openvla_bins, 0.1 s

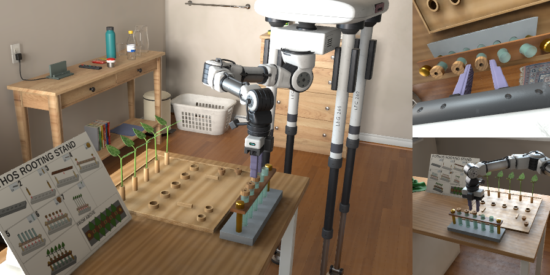R 151 101 1493, -2 94 35, 38 -31 87, 33. Base. Camera 775, 2 -94 -35

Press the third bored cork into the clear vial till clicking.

128 128 128 128 128 128 28 128 128 128
